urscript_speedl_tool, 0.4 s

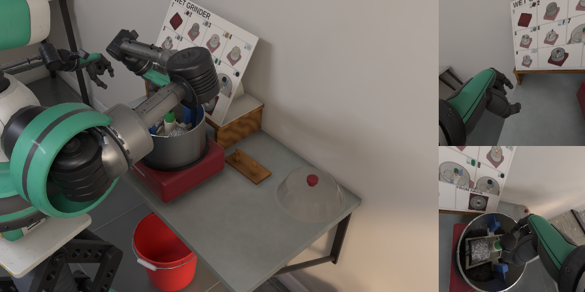R -144 783 1066, 0 100 0, 100 0 7, 33, tips 17 13 124, 16 79 125, 6 43 67, -10 41 58, -22 41 52. L -370 854 1288, 42 91 7, -29 20 -94, 24, tips 15 -20 124, 15 -74 125, 6 -43 74, -10 -41 66, -21 -39 60. Base. Camera 1050, 0 67 75, 100 0 0

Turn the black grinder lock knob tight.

speedl(in_tool([-0.001, -0.001, 0.001, 0.01, 0.00, -2.09]), a=5) # right
rq_move(165) # right
set_thumb([0.000, 0.000, 0.000]) # right
set_index([-0.003, 0.001, 0.000]) # right
set_middle([0.000, 0.000, 0.007]) # right
set_ring([0.000, 0.001, 0.003]) # right
set_little([0.002, -0.007, 0.012]) # right
speedl(in_tool([0.000, 0.000, 0.000, 0.00, 0.00, 0.00]), a=5) # left
rq_move(191) # left
set_thumb([0.000, 0.000, 0.000]) # left
set_index([0.000, 0.000, 0.000]) # left
set_middle([0.000, 0.000, 0.000]) # left
set_ring([0.000, 0.000, 0.000]) # left
set_little([0.000, 0.000, 0.000]) # left
set_base([0.000, 0.000, 0.000])
